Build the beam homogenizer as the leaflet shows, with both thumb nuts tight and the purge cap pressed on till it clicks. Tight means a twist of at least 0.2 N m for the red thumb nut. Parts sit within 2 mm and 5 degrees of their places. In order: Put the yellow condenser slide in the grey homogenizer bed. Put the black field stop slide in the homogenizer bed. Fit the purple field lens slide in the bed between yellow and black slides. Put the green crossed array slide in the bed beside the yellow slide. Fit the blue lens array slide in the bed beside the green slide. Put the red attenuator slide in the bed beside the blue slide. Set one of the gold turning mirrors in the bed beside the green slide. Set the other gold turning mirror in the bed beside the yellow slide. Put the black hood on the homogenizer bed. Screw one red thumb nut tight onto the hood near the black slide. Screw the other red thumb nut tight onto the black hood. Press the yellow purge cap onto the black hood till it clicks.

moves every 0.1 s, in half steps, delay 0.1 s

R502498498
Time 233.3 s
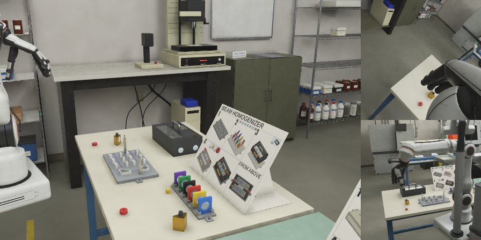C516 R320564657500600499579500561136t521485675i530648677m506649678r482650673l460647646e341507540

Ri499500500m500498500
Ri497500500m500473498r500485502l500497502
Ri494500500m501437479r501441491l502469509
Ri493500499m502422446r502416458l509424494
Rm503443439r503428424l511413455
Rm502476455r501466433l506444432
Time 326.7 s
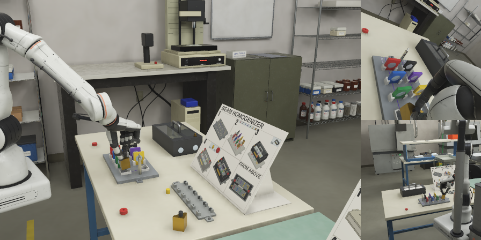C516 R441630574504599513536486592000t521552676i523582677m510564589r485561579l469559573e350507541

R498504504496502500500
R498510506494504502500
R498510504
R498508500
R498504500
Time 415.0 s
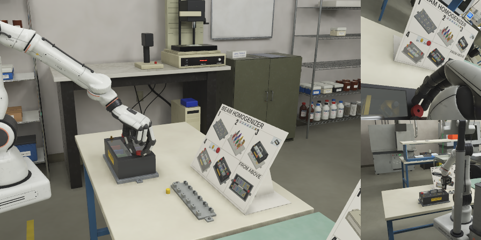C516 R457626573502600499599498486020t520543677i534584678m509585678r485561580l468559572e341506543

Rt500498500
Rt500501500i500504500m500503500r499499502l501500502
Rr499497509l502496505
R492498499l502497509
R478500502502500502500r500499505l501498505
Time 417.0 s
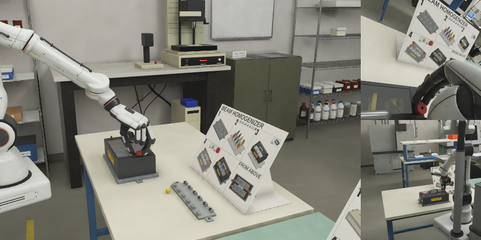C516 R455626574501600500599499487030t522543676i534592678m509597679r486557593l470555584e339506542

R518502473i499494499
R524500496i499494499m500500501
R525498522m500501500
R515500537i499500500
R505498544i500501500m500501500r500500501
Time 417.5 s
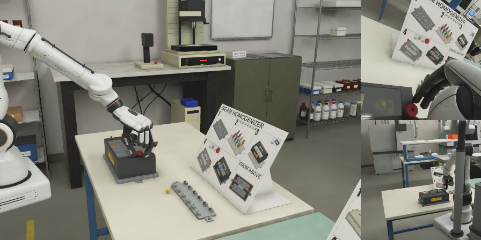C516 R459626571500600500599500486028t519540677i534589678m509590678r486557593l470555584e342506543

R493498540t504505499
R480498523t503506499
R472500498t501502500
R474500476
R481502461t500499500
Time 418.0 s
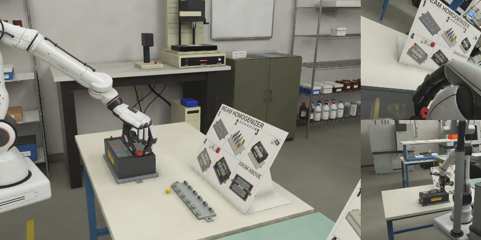C516 R456626578501600499599499486027t522543676i534590678m509594679r486557594l470555584e342506543

R491500453m499493497
R505502458m499492497
R518502473
R524500496i499494499m500500501
R525498522
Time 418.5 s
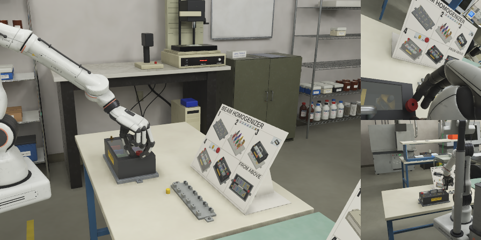C516 R456626569500600500599500486027t522542676i534592678m509589677r486557594l470555584e339506542

R515500537i500499500
R505498544t502502500i500501500
R493498540t504506500
R480498523t503506500
R472500498t501502500
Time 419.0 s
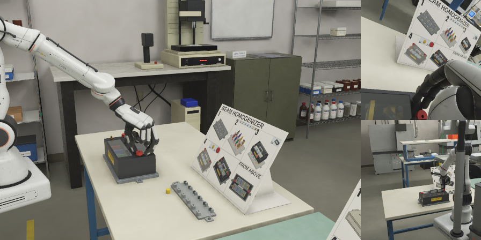C516 R459626576500600499599500486029t520540677i534590678m509590678r486557594l470555584e344507544

R474498476t500499500
R481502461t499499500m500497498
R491502451m500493497
R505502458m500492497
R516502473m500497499
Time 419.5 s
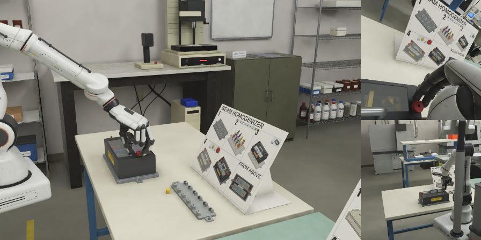C516 R455625572501600500599499487030t521542677i535595679m509592678r486557594l470555584e338506542

R524500496i499494499m500500501
R525498522i499497500
R515500537i500499500m500501501
R505498544i500501500m500501500
R493498540t505505499
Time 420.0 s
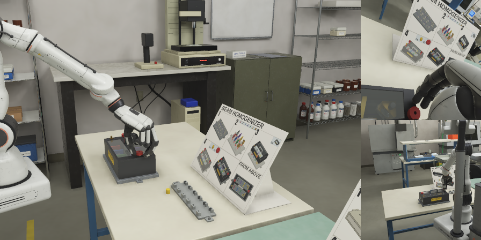C516 R459626572500600500599500486029t518539677i533589678m509590678r486557594l470555584e343507544

R480498523t504506499
R472500498t501502500
R474498476t499500500
R481500461t499499500
R491502453m499492497
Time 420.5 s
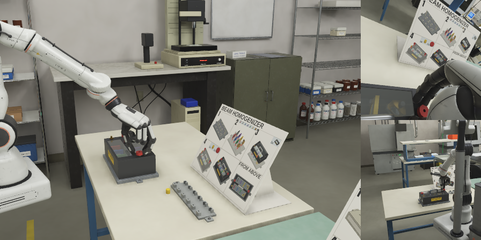C516 R455626576501600499599499486029t522543677i533590678m510597680r486557594l470555584e340506543

R505502458m499491497
R518502471
R524500496i499494499m500500501
R525498522m500502501
R515500537i500499500
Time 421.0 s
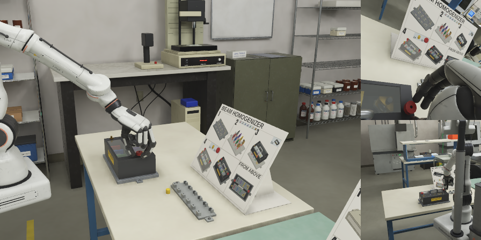C516 R458626569500600500599500486026t521543676i534590678m509589677r486557594l470555584e341506543

R505498544i500501500
R493498540t505505500
R480498523t504506499
R472500500t501502500
R474498476
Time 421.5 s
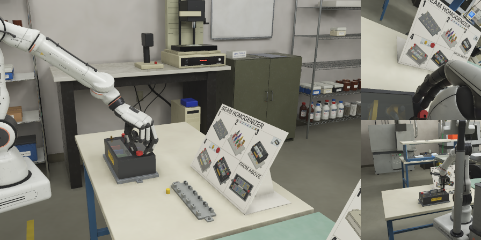C516 R457626578500600499599500486027t522542677i533590678m509591678r486557594l470555584e343507544

R481502461t499499500
R491502451m500493497
R505502458m500492497
R516502473m500497499
R524500496i499494499m500500501
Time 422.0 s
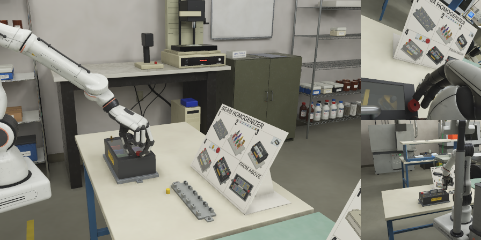C516 R455626570501600500599499487029t521542676i534595679m509590677r486557594l470555584e338506542

R525498522
R515500537i500499500
R505498544i500501500m500501500
R493498540t505505500
R480498523t504506499
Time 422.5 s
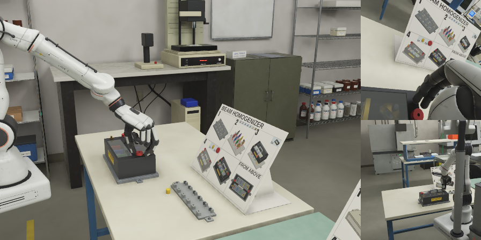C516 R459626575500600499599500486030t519538677i533589678m509590678r486557594l470555584e344507544

R472500498t501502500
R474498476
R481500461t499499500m500497499
R491502453m499492498
R505502458m499491497
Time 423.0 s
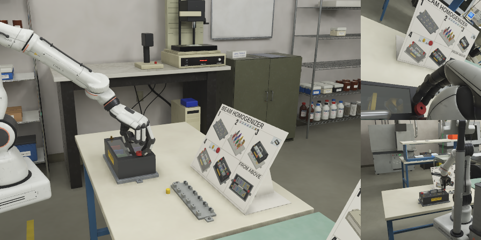C516 R455625575501600500599499486030t522543677i533590678m510598680r486557594l470555584e339506542

R518502473m500497499
R521500487i499494499m500501500
Ri500498500
R502500498
Ri500501500
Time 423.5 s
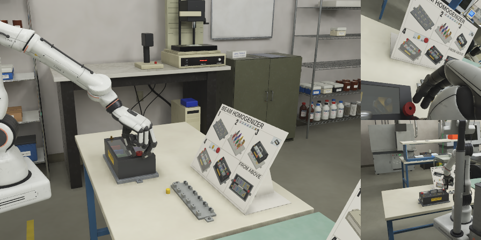C516 R458626568500600500599500486026t521542676i533590678m509590678r486557594l470555584e340506543

hold
hold
R507498517
R516498535
R509500545
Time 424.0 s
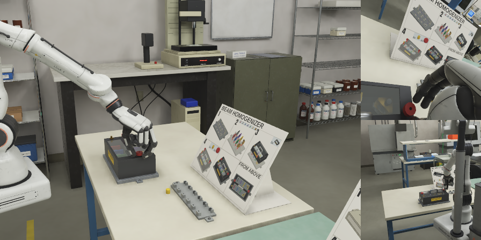C516 R458626570500600500599500486027t521542676i533590678m509591678r486557594l470555584e341506543

R497500544t504504500
R484498531t505507499
R475498510t502503500
R473498484t500501500
R476500466t499499500
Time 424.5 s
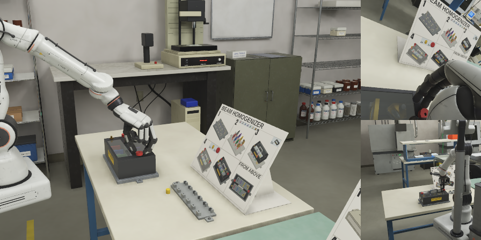C516 R457626578500600499599499486027t522543676i533590678m509591678r486557594l470555584e342507544

R487502455m500494498
R499502454m500491498
R512502467m500494498
R523502486i499494499m500499500
R525500512i499495499m500502500
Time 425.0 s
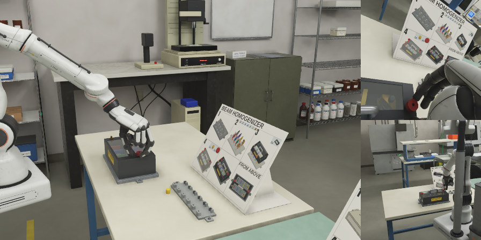C516 R456626569501600500599499487027t521542676i534593678m509589677r486557594l470555584e339506542

R520500531i500499500
R509498543i500501500
R497498544t504504500
R484498529t505506499
R473500508
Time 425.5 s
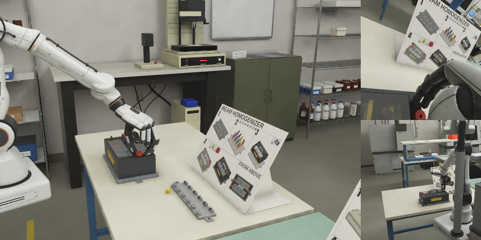C516 R459626577500600499599500486029t520540677i533590678m509591678r486557594l470555584e344507544

R473500484t500501500
R476500466
R487500455m499494499
R499500454m499491498
R512502467i499495499m499493498
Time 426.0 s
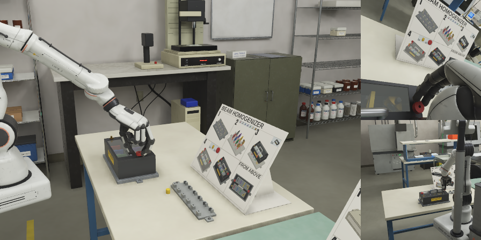C516 R454625573501600500599499487030t522543677i535595679m509594679r486557594l470555584e338506542

R523502486i499494499m500499500
R525500512i499495499m500502500
R522498532i500499500
R509498543t501500500i500501500
R497498544
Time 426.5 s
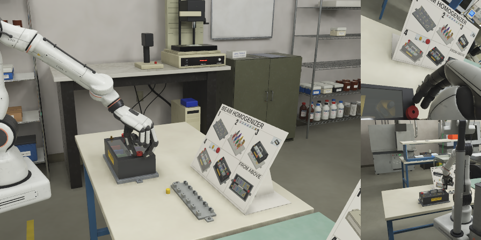C516 R459626571500600500599500486028t519541677i533589678m509590678r486557594l470555584e343507544

R486498531t505506499
R475500510t502503499
R471500484t500501500
R476498466
R487500455m500494499
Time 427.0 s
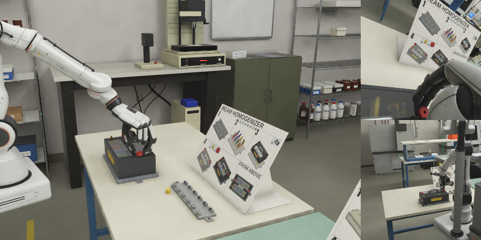C516 R456626577501600499599499486029t522543676i533591678m509596679r486557594l470555584e341506543

R499502454m500491498
R512502467m500494499
R523502486i499494499m500499500
R525500512i499495499m500502500
R520498531i500499500
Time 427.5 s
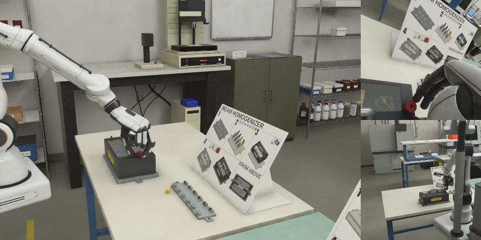C516 R457626569500600500599500486026t522543677i534591678m509588678r486557594l470555584e340506543

R509498543t501500500
R497498544t504504499
R486498531t505506499i500501500
R475498510t502503499
R471500484t500501500
